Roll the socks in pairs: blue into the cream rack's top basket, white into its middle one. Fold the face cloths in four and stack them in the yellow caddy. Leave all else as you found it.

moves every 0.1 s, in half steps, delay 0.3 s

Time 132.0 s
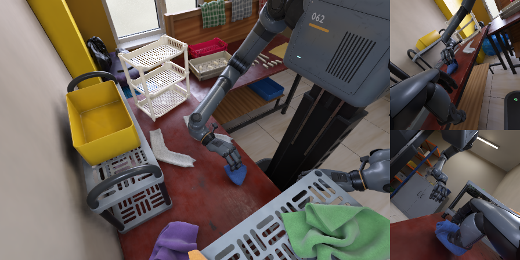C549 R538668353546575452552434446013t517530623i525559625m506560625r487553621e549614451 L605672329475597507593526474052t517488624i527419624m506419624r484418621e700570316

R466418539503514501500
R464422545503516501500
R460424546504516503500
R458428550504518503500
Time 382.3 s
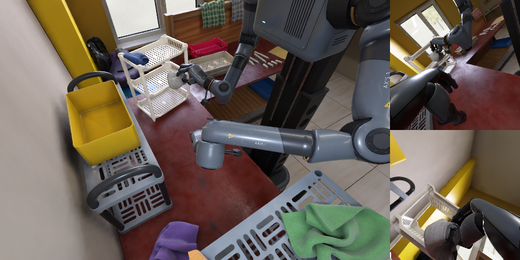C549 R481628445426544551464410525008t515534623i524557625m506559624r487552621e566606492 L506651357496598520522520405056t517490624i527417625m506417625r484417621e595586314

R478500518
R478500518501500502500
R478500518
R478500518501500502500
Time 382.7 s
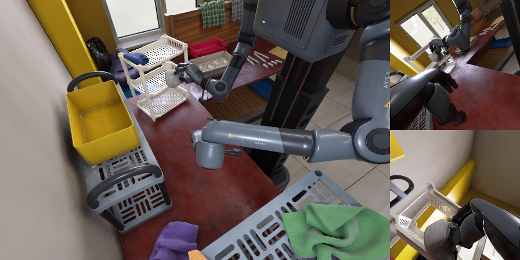C549 R477628448425542551465409523008t515534623i524557625m506559624r487552621e565606493 L506651357496598520522520405056t517490624i527417625m506417625r484417621e595586314

R477504516
R477510516
R478514513
R478514513
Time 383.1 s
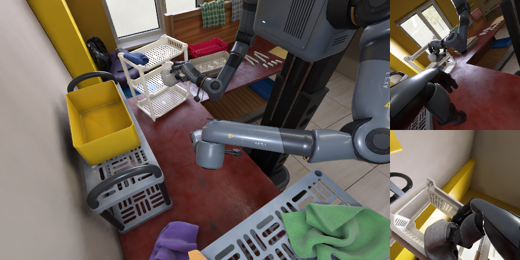C549 R472628453425541552466409523008t515534623i524557625m506559624r487552621e562606495 L506651357496598520522520405056t517490624i527417625m506417625r484417621e595586314

R478514513
R477514512499500498500
R478512509496500497500
R476512510496500496500
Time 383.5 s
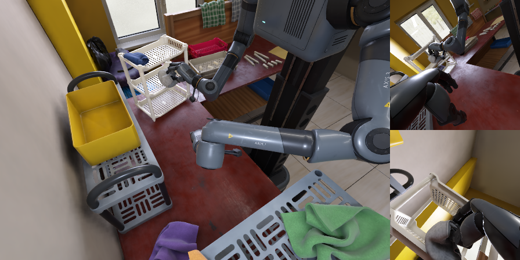C549 R467631455425541552466409523008t515534623i524557625m506559624r487552621e560606495 L506651357496598520522520405056t517490624i527417625m506417625r484417621e595586314

R474510511497500495500
R474508511497500495500
R474508511
R474506511496500497500
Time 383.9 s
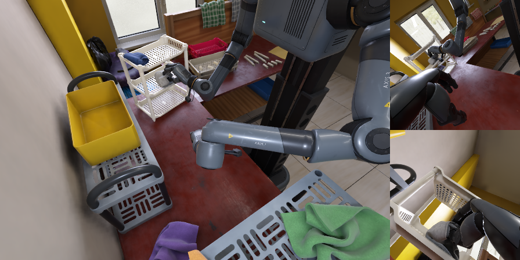C549 R462634457426544551464410525008t515534623i524557625m506559624r487552621e558606494 L506651357496598520522520405056t517490624i527417625m506417625r484417621e595586314

R473504509
R475504508498500496500
R479502506
R484500503499498498500
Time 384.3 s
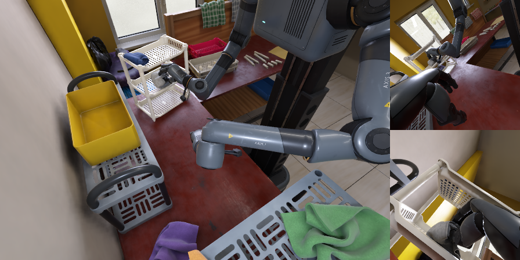C549 R455635460427547550462412527008t515534623i524557625m506559624r487552621e554606494 L506651357496598520522520405056t517490624i527417625m506417625r484417621e595586314

R492500502
R498500501
hold
hold
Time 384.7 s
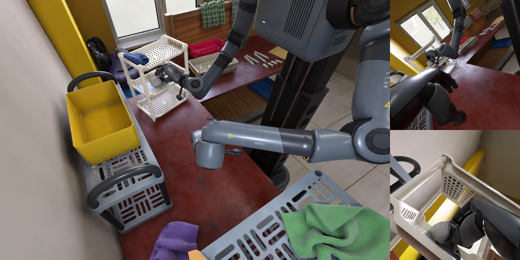C549 R452636461428548549460412527008t515534623i524557625m506559624r487552621e553606494 L506651357496598520522520405056t517490624i527417625m506417625r484417621e595586314

hold
R499500498496502497500
R499502494495502494500
R497506490494500492500
R499508489493500490500
R498506487492500488500t503512497
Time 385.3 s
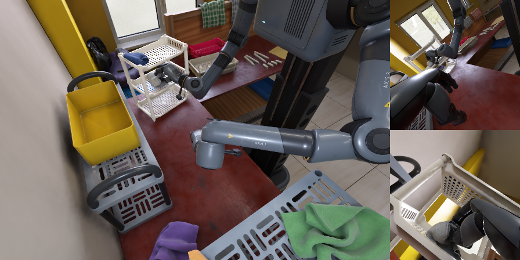C549 R452636460428550549459413529008t515534623i524557625m506559624r487552621e553606494 L506651357496598520522520405056t517490624i527417625m506417625r484417621e595586314

R498508487491500487500m500496499
R497506490493500490500
R499504494495500494500r500499500
Ri499491497m500495498
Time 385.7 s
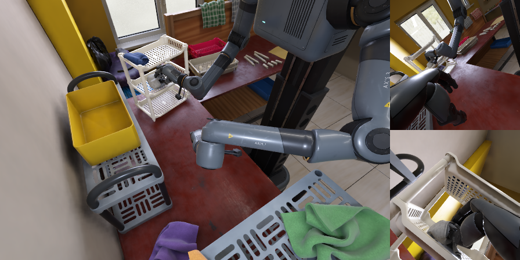C549 R451638458432557546453418532008t515533623i524557625m506559624r487552621e554607492 L506651357496598520522520405056t517490624i527417625m506417625r484417621e595586314

R500500500499500498500t503513496
R500500500r500499500
hold
hold
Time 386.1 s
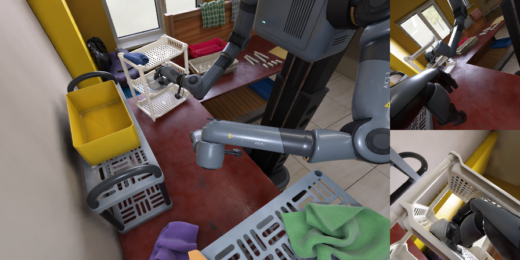C549 R451639456435563544448422536007t515533623i524557625m506558625r487552621e554607491 L506651357496598520522520405056t517490624i527417625m506417625r484417621e595586314

R500498500t502508497i500496498m500500499r500504500
R502496499t502498500i501506500m500507500r499508500
R504496498t502491500i501512500m500511500r498518500
R503496496t501490500i501513500m500510500r499515500
R503496496t501491500i501511500
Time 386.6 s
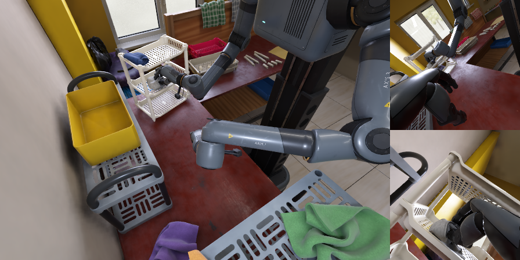C549 R451639456436563544448422536008t515533623i524557625m506559624r487553621e554607491 L506651357496598520522520405056t517490624i527417625m506417625r484417621e595586314

R503496496t500496500i500504500r500504500
Rt500499500
R504496498i500498500
R512490492
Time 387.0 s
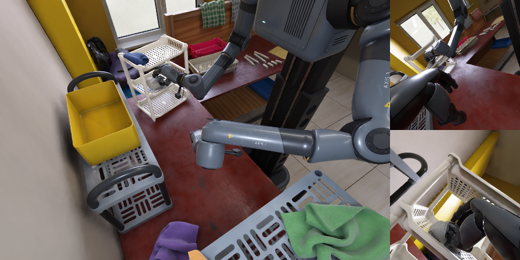C549 R452638456436563544448422536031t517523623i526571625m506570624r485569621e555607491 L506651357496598520522520405056t517490624i527417625m506417625r484417621e595586314

R519486484
R524486481
R524490481
R524492481
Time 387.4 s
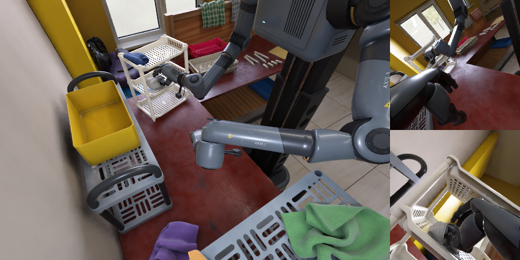C549 R454636454436563544448422536031t517523623i526570625m506570624r485570621e556607491 L506651357496598520522520405056t517490624i527417625m506417625r484417621e595586314

R525494483499500498500
R525496483
R527496482499500498500e508500498
R527494482499500498500
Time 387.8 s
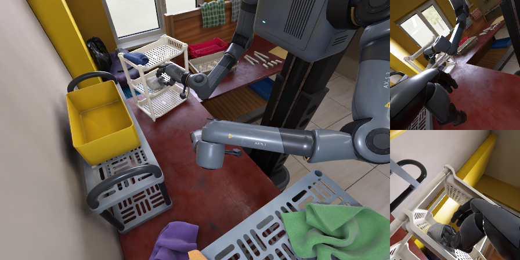C549 R458634451436563544448422536031t517523623i526570625m506570624r485570621e558608490 L506651357496598520522520405056t517490624i527417625m506417625r484417621e595586314

R525494483498500496500
R525494483498500496500
R527494482498498496500
R527492482496498497500
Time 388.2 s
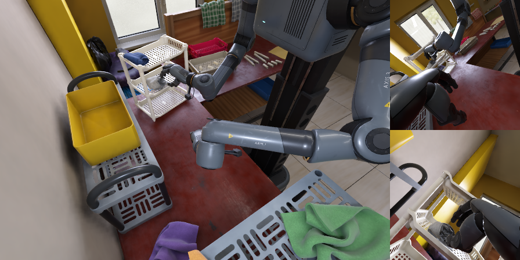C549 R465633447437565543447424536031t517523623i526570625m506570624r485570621e561608489 L506651357496598520522520405056t517490624i527417625m506417625r484417621e595586314

R525492483496498496500
R525494483497498495500
R526494485497498495500
R526492485496498493500
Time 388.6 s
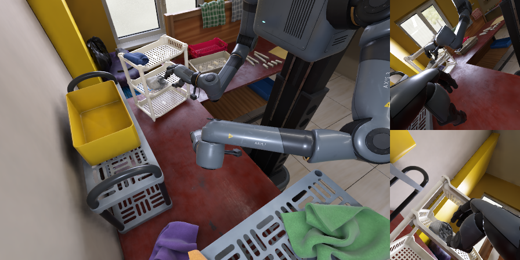C549 R470632443438567541444426537031t517523623i526570625m506570624r485570621e564608488 L506651357496598520522520405056t517490624i527417625m506417625r484417621e595586314

R524492486496498493500
R515496490
hold
hold
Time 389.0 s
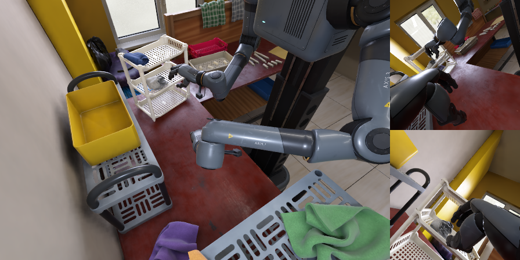C549 R476631439441571538440430538031t517523623i526570625m506570624r485570621e568607487 L506651357496598520522520405056t517490624i527417625m506417625r484417621e595586314

hold
R504502496496492497500t500494500i501507500m500506500r499507500 L503494496500498500500t500495500i500505500m500505500r500505500
R513506489493486495500t500491500i501510500m500510500r499510500 L508486489500494500500
R519510484492478493500 L514476482497492499500i500505500m500505500r500505500
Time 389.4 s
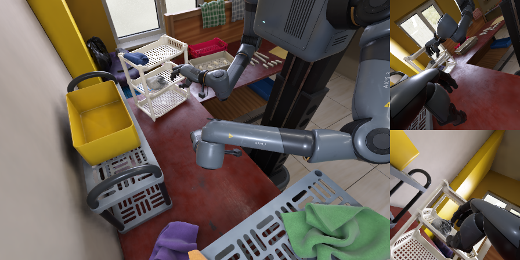C549 R477630438441572537439430538031t517523623i526570625m506570624r485570621e568607487 L506651357496598520522520405056t517490624i527417625m506417625r484417621e595586314

R524514481490472489500 L514470480497490499500t500496500i500505500m500504500r500504500
R525516479489470487500 L516470479497488499500t500501500i500501500m500501500r500503500
R524518477489470487500 L518470478499488498500t500496500i500503500m500502500
R522518476489470487500 L518470478500488500500t500499500
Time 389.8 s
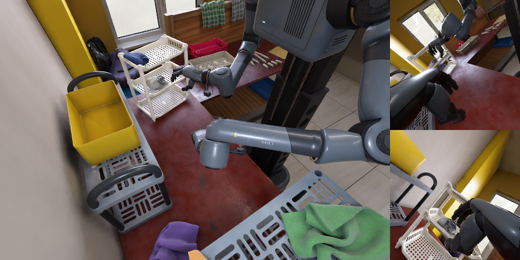C549 R481633435441577524430436532048t517515623i527579625m506580624r484580621e571605493 L508647354495598519527519406046t517485624i526422625m506423625r485422621e599583311

R522520473490468485500 L518472478497488499500t500496500i500503500e533476481
R522520473492470484500 L518472478497488499500t500490498i500506499m500504499e531474482
R520520472492470484500 L518472478499488498500t500499500i500499500m500501500e532474484
R520522472492470484500 L520472477499488498500i500498500e534476488
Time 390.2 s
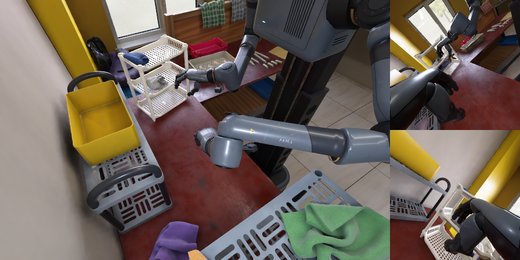C549 R486637429446584505418446519049t517514623i527580625m506580624r484580621e572601502 L512640349494598517536518408041t517483624i526425625m506425625r485424621e607579307

R520524472492470484500 L520472477498490501500m500498500
R519524471492470484500e476486528 L520474477500490500500i500499500
R518526469494470483500e469488524 L520474477499488498500
R517528467496470482500 L520474477499488498500
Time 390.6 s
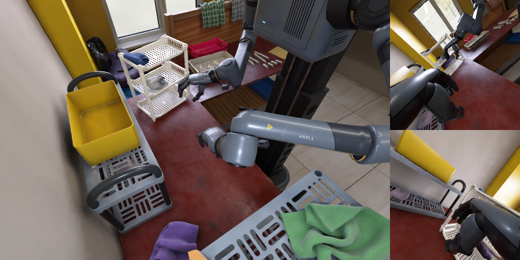C549 R491642422457590489410457502049t517514623i527580625m506580624r484580621e570597508 L517634344493599515544517412039t517481624i526425625m506426625r485424621e614574305

R517530467496470482500 L522474476497490499500
R516530465497470484500 L523476475499490498500
R516530465498470483500 L522476476499488498500
R517532463497470481500 L522474476499488498500
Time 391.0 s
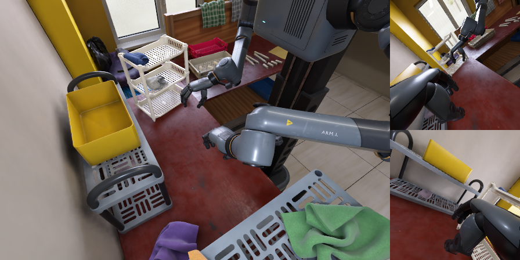C549 R495647415471593479407467485049t517514623i527580625m506580624r484580621e565595512 L521629340492599514551516415040t517481624i526425625m506425624r485424621e620569303

R517534463499470480500 L523476475499488498500
R515536462500470482500 L523478475499490498500
R513536462501472484500 L524478477498490501500
R511528468502478486500 L520482481498492501500
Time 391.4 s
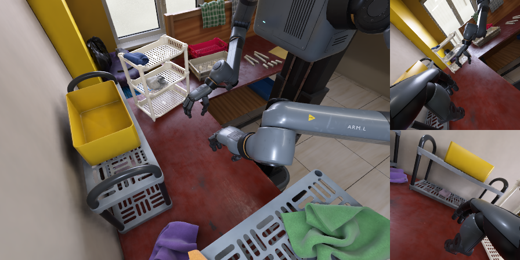C549 R499655407489596473409479464049t517514623i527580625m506580624r484580621e557595512 L525623334492599512558514420040t517481624i526425625m506425624r485424621e627563302

R509520478501484488500e451498491 L516486488499494498500
R505510488501490493500e470498497 L507492492
Re488498499
hold
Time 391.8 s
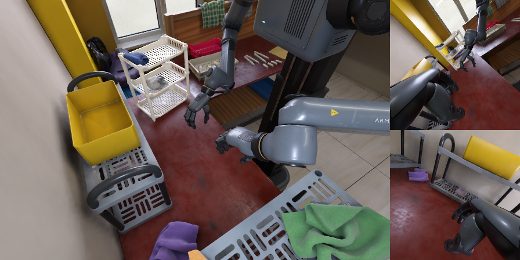C549 R503662399506596474416490446049t517514623i527580625m506580624r484580621e543596509 L531619330491599510564513424040t517481624i526425625m506425624r485424621e634554302

hold
hold
R500490500e500492500 L500490500e499486498
R500474500e500474500 L500474500e499470498
R500458500e500460500 L500458500e500458500
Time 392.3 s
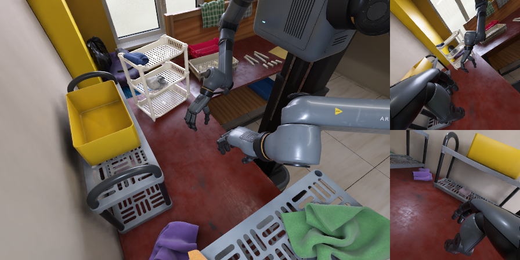C549 R503663399507596474417492445049t517514623i527580625m506580624r484580621e542596509 L531618329492599510564513424040t517481624i526425625m506425624r485424621e634553302

R500448500e499454503 L501450502e502452499
R500448500e499456503 L501448502e502452499
R500454500e498458501 L500454500e500456500
R500460500e500460500 L500460500e500460500
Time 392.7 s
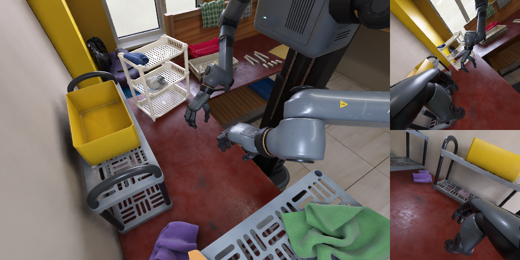C549 R503657399507596474417492445049t517514623i527580625m506580624r484580621e542591510 L531613329492599510564513424040t517481624i526425625m506425624r485424621e634548302

R500470500e503462496 L500470500e500466500
R500486500e504474496 L500484500e498480501
Re502490499
hold
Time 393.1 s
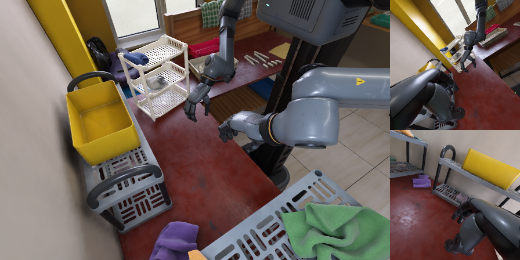C549 R503646399507596474417491445049t517514623i527580625m506580624r484580621e542580510 L531602329492599510564513424040t517481624i526425625m506425624r485424621e634536302

hold
hold
hold
B508500492
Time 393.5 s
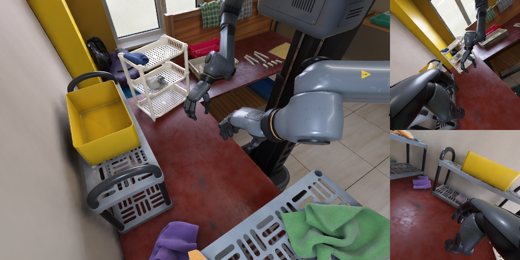C549 R503645399507596474417491445049t517514623i527580625m506580624r484580621e542578509 L531601329492599510564513424040t517481624i526425625m506425624r485424621e634536302

B523500477
L493502499 B538499462
R487506497 L482506495 B545498453
R486506498 B543498455
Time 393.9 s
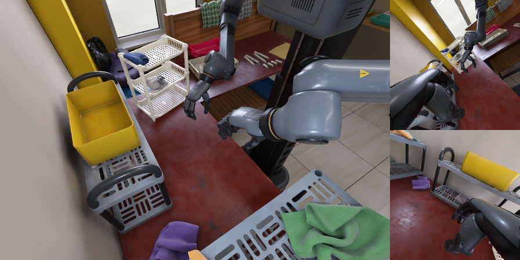C549 R501644400506596474416491447049t517514623i527580625m506580624r484580621e540578509 L527600330491599510562513423040t517481624i526425625m506425624r485424621e627535299

B533499467
B517500485
R518492505 L523492506
R521492503
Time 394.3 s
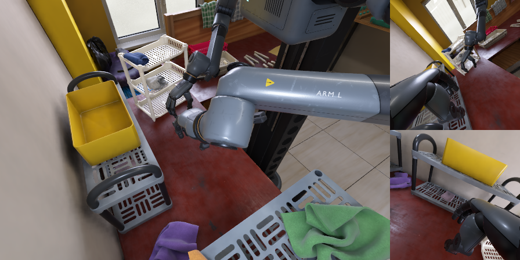C549 R480646403504596474410492457049t517514623i527580625m506580624r484580621e536578508 L497602331494599512553513416040t517481624i526425625m506425624r485424621e601536290

hold
L496500497
hold
hold
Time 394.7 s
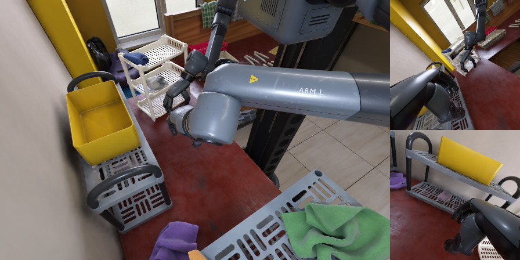C549 R482644405503596473410491458049t517514623i527580625m506580624r484580621e535578508 L498600332493599511551513415040t517481624i526425625m506425624r485424621e594536288

hold
hold
hold
hold
